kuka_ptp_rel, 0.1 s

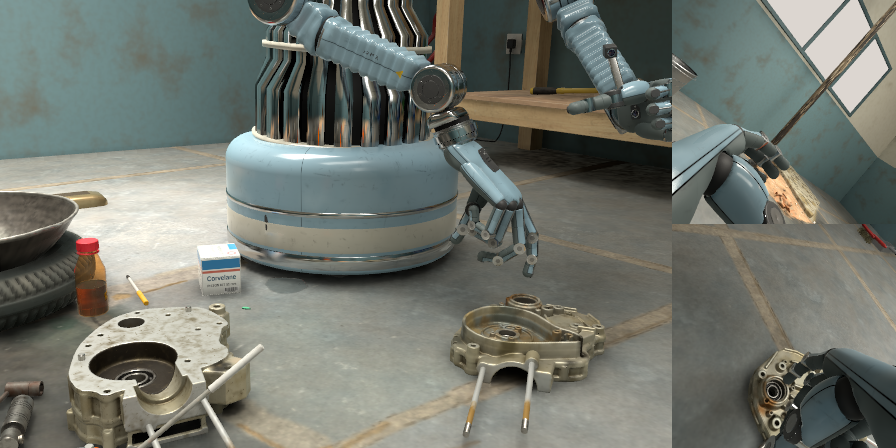R joints 24 9 -24 80 3 -45 -3, 434 -32 123, -35 -23 -91, 76 50 -42, 66, tips 20 55 131, 26 171 121, 7 103 128, -9 63 72, -21 61 63. L joints 41 28 -29 56 -13 49 114, 603 22 346, -17 -98 -10, -97 18 -15, 108, tips 16 -23 126, 25 -155 127, 7 -155 127, -11 -156 122, -28 -156 103. Torso joints 12. Camera 1144 -736 418, -82 52 -26, 53 85 1

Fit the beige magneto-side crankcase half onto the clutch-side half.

R: GRIP(65.9)
